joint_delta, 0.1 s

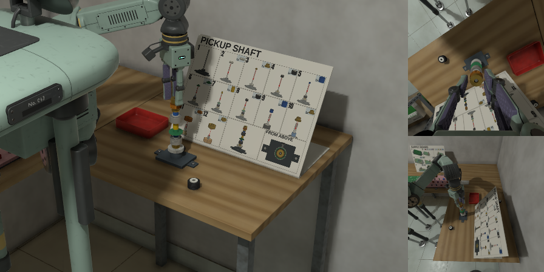R joints -59 106 63 117 62 106 145, 599 -20 193, 0 0 -100, 50 87 0, 34. Torso joints 572. Base. Camera -683 -969 953, 73 49 -48, 56 -83 1

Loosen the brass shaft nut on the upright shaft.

R512481490501511518591500
